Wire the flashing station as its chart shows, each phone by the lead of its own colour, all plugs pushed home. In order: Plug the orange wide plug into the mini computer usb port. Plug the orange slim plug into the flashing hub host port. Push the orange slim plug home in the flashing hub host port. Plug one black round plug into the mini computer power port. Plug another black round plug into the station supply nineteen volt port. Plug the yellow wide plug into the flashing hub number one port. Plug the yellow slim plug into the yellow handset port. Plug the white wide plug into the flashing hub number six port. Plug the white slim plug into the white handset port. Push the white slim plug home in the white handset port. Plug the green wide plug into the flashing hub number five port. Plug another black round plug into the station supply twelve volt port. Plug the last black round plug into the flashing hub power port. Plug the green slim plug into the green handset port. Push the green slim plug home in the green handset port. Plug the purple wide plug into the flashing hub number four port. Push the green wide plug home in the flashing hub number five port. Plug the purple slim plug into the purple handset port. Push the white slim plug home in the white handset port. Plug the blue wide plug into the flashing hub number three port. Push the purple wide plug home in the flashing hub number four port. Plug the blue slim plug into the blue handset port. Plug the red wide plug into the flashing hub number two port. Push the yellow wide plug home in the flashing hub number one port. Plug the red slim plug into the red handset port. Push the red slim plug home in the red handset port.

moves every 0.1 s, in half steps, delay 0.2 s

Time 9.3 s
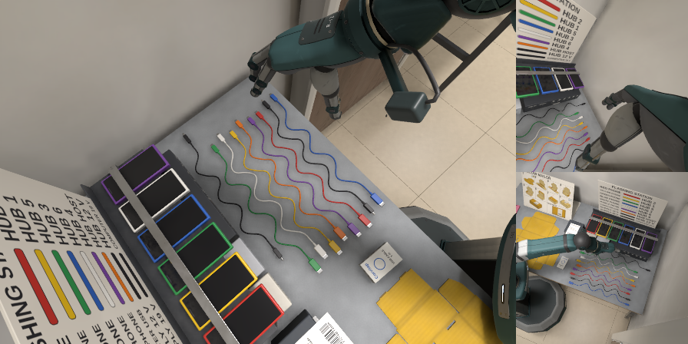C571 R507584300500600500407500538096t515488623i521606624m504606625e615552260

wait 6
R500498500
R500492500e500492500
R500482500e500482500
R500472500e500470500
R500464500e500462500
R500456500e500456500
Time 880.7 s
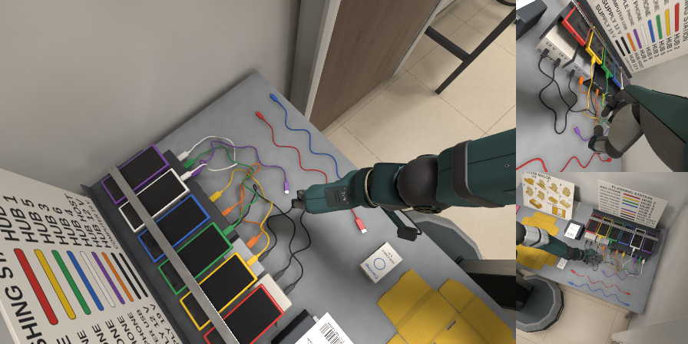C571 R521642279493594533402500479010t517529607i518565608m506543574e593513262

R464576551500508500500
R455600568500510500500
R455598568500510500500
R459596566501510502500
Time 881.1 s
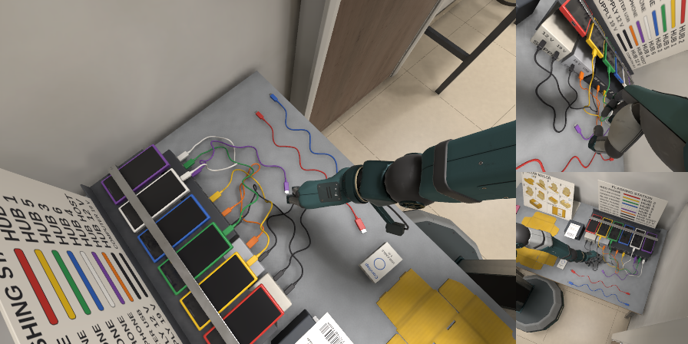C571 R518649284495594534402501482010t517528607i518565608m506543574e589521265

R462588560501508502500
R475560541
R489524517501502502500
hold
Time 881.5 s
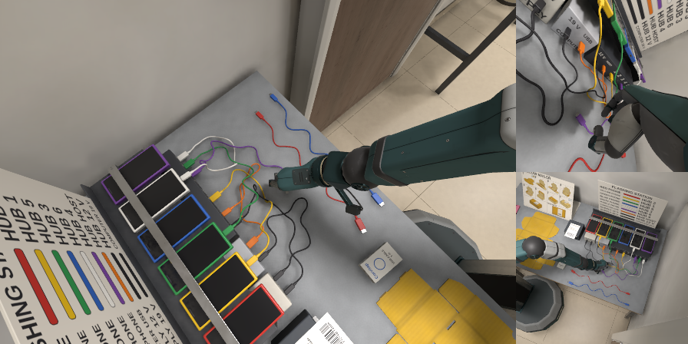C571 R509668297497594534401501489010t517528607i518565608m506543575e583542272

hold
hold
hold
hold
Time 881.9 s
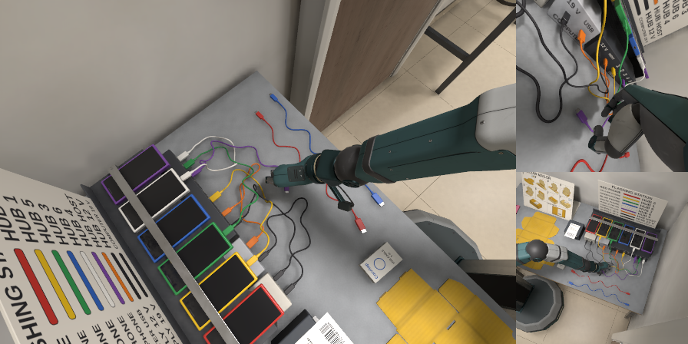C571 R508671299497594534401501490010t517528607i518565608m506543575e582546273

hold
hold
hold
hold
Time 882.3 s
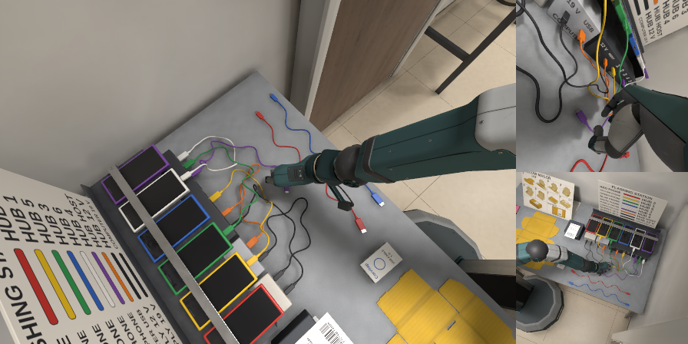C571 R508671299497594534401500489010t517528607i518565608m506543575e582546273

hold
R501516493
R501530486500498500500
R501534486
R501528490
R500522496
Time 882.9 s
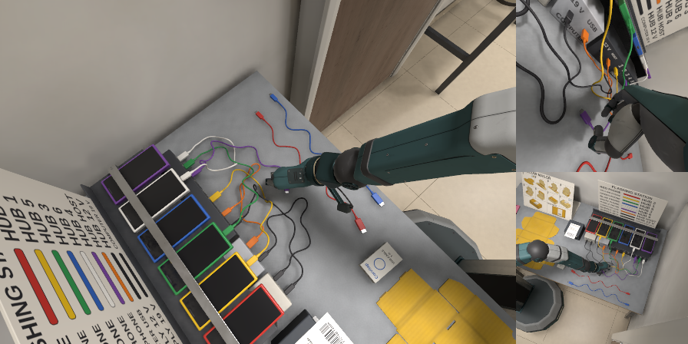C571 R508674298497594534401500489010t517528607i518565608m506543575e582548273

R501518497
R499516498
R500516500
R500510500
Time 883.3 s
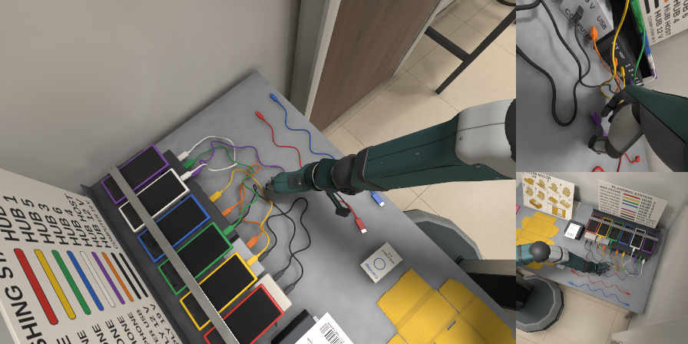C571 R508679297496594534401500488010t517528607i518565608m506543575e581553272

R502506499
Rt500505500i500496501
hold
hold
